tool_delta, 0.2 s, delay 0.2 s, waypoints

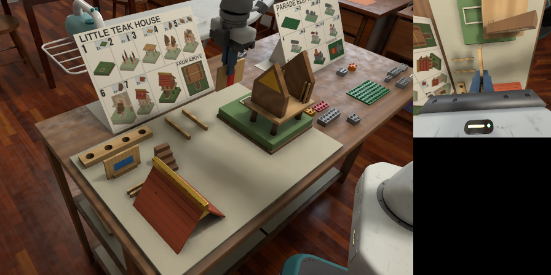R 76 410 746, -1 100 0, 67 0 -74, 5. Base. Camera 651, 3 66 75, 100 -5 0

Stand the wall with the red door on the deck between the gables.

R597516461499500501495 B500500500
